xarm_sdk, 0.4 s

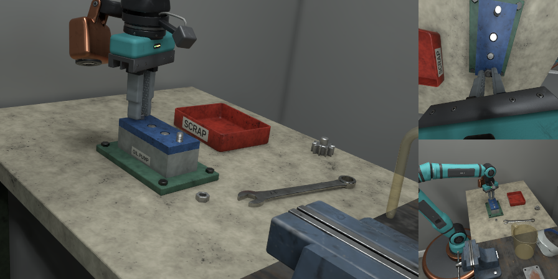R 386 73 77, 0 0 -100, -94 -35 0, 16. Camera -76 -586 339, 64 68 -35, 75 -65 11
arm.set_servo_cartesian([385.8, 73.0, 76.5, -179.8, 0.1, -69.4])
arm.set_gripper_position(126)

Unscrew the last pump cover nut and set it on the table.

arm.set_servo_cartesian([385.7, 72.5, 75.7, -179.9, -0.2, -18.4])
arm.set_gripper_position(2)
